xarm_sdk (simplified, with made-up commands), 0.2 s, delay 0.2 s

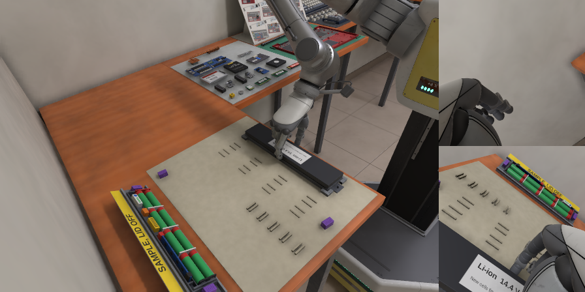R 486 -207 30, -1 0 -100, 100 -1 -1, 39, tips 12 12 134, 17 87 135, 7 48 68, -11 47 60. L 624 299 306, 0 0 -100, -100 0 0, 104, tips 9 10 133, 25 -112 135, 6 -113 135, -11 -113 131. Base. Camera 930 140 530, -41 -64 -65, -79 61 -10
right.set_servo_cartesian([486.2, -207.1, 30.3, -179.4, 0.1, 89.2])
right.set_gripper_position(320)
right.move_thumb(12.3, 12.4, 134.0)
right.move_index(16.7, 87.2, 135.4)
right.move_middle(7.3, 48.3, 67.8)
right.move_ring(-11.4, 46.7, 60.2)
left.set_servo_cartesian([624.5, 298.9, 306.4, 179.9, 0.0, -90.0])
left.set_gripper_position(850)
left.move_thumb(8.8, 10.0, 133.1)
left.move_index(24.9, -112.4, 134.9)
left.move_middle(6.5, -112.6, 135.3)
left.move_ring(-11.3, -113.3, 131.3)
base.move(0.0, 0.0, 0.0)

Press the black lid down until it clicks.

right.set_servo_cartesian([486.1, -207.2, 30.5, -179.4, 0.1, 89.2])
right.set_gripper_position(381)
right.move_thumb(11.3, 7.4, 134.0)
right.move_index(16.6, 93.6, 135.4)
right.move_middle(7.3, 47.3, 73.8)
right.move_ring(-11.4, 45.7, 65.2)
left.set_servo_cartesian([624.3, 298.7, 306.5, 179.9, 0.0, -90.0])
